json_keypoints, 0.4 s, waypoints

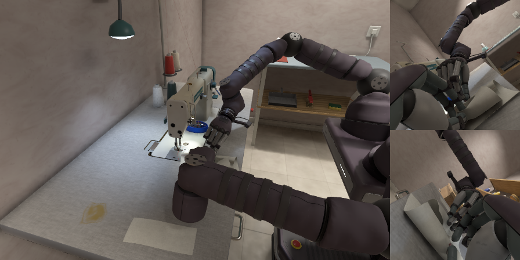R 623 174 783, 32 54 -78, -15 84 53, 0, tips 17 30 122, 17 53 123, 7 35 80, -9 33 70, -22 32 62. L 617 243 790, 6 -67 -74, -6 74 -67, 0, tips 17 -40 138, 23 -52 142, 5 -46 139, -12 -43 136, -28 -45 121. Camera 510 798 1261, 23 -83 -51, -96 -27 0
{"right": {"points": [584.9, 109.0, 876.1, 624.6, 165.9, 777.6, 621.6, 182.6, 788.2], "thumb": [16.7, 30.4, 121.7], "index": [17.2, 53.3, 122.8], "middle": [7.0, 34.8, 79.9], "ring": [-8.9, 32.5, 69.8], "little": [-22.5, 31.7, 62.4]}, "left": {"points": [610.0, 322.8, 879.2, 616.6, 250.1, 783.4, 617.9, 235.3, 796.8], "thumb": [17.2, -39.5, 138.1], "index": [22.7, -51.8, 141.6], "middle": [4.6, -45.9, 138.9], "ring": [-12.2, -43.2, 135.7], "little": [-27.6, -45.0, 120.5]}}

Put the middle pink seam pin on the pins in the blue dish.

{"right": {"points": [584.3, 111.5, 872.8, 624.1, 168.9, 774.7, 621.0, 185.8, 785.5], "thumb": [16.7, 30.2, 121.8], "index": [17.2, 53.2, 122.8], "middle": [6.9, 35.1, 79.6], "ring": [-9.5, 32.5, 69.1]}, "left": {"points": [610.1, 322.8, 879.2, 616.7, 250.0, 783.4, 617.9, 235.3, 796.8], "thumb": [18.5, -64.6, 126.8], "index": [18.5, -32.2, 132.2], "middle": [4.4, -40.5, 136.6], "ring": [-12.2, -43.5, 135.7], "little": [-27.7, -45.4, 120.6]}}
